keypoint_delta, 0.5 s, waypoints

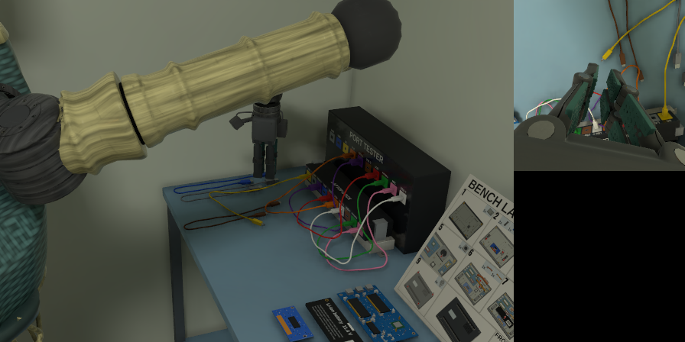R 31 694 1387, 0 100 0, 18 0 98, 15. Base. Camera 862, 1 45 89, 100 -2 0

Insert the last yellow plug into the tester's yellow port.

R474535525485500499515501497 B500500500
